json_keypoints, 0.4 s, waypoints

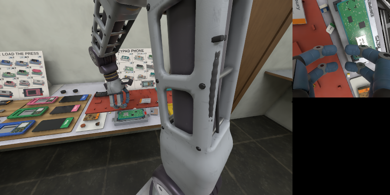R 696 -42 47, -17 -13 -98, -65 76 1, 12, tips 18 -14 130, 18 14 129, -18 14 129, -18 -14 129. Base. Head -41 34. Camera 313 132 368, 63 -54 -56, -66 -76 0
{"arm": {"points": [716.6, -26.6, 164.0, 706.6, -54.4, 46.6, 685.4, -29.9, 47.0], "thumb": [18.4, -14.3, 129.8], "index": [18.4, 14.1, 129.4], "middle": [-18.4, 14.0, 129.2], "ring": [-18.4, -14.1, 129.2]}, "base": [0.0, 0.0, 0.000], "head": [-0.714, 0.592]}

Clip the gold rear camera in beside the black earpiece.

{"arm": {"points": [805.1, -38.2, 159.7, 793.6, -54.2, 40.5, 788.6, -25.8, 40.7], "thumb": [18.4, -12.1, 129.1], "index": [18.4, 11.2, 128.9], "middle": [-18.4, 11.1, 128.7], "ring": [-18.4, -11.2, 128.7]}, "base": [0.0, -0.1, 0.000]}
